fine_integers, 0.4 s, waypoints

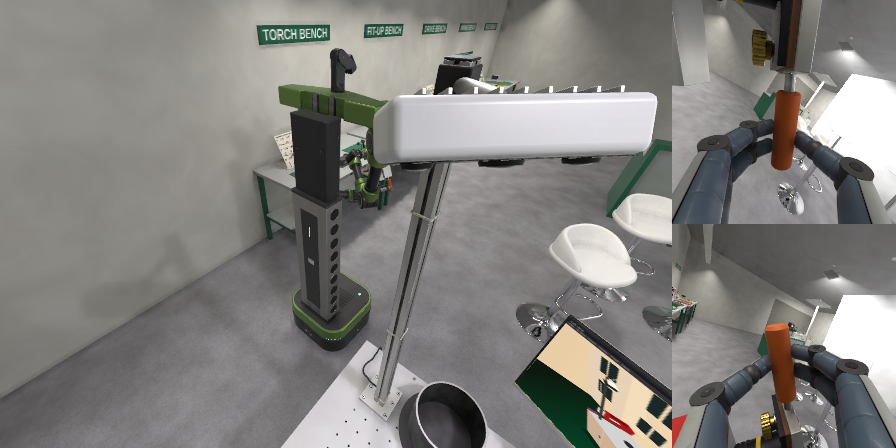R 561 74 1186, 86 -48 18, -50 -75 43, 17, tips 0 -20 144, 12 14 145, -12 15 145. L 526 -46 953, 88 -45 12, -46 -75 47, 17, tips 0 17 145, 12 -17 146, -12 -17 146. Base. Camera -968 -878 1866, 61 53 -59, 66 -75 1
56088,7441,118601,16525,-386,17604,1697,0,-1971,14411,1152,1401,14492,-1151,1472,14486,52614,-4628,95281,17136,174,17180,1694,0,1722,14475,1151,-1677,14577,-1152,-1686,14581,0,0,0

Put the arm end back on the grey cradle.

55862,7466,118971,16486,-409,17654,199,0,1117,12819,1151,-696,13500,-1151,-547,13656,52406,-4570,95421,17096,162,17210,243,0,-1025,13143,1151,961,13304,-1151,952,13307,1476,-129,59
